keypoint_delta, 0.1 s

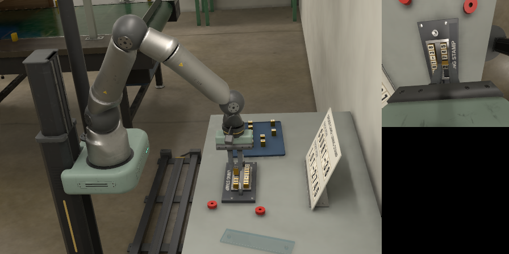R 58 912 1460, 0 100 0, -99 0 13, 15. Base. Camera 977, -4 46 89, 100 9 0

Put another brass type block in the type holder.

R500503500485500502515500498 B500500500
